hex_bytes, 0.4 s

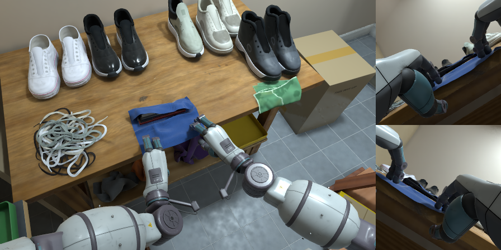R 48 743 462, -45 64 62, -37 -77 52, 42, tips 21 27 153, 30 89 155, 7 90 154. L -99 743 394, -20 64 74, 17 77 -61, 42, tips 21 -27 153, 30 -89 155, 6 -89 154. Base. Camera 1495, 1 83 56, 100 -1 0

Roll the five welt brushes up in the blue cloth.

80080B7EF800800800B7680282A8037F27DC8027F37D48018047F77F2800800800B997FC7C68018008278037F282280A800800800
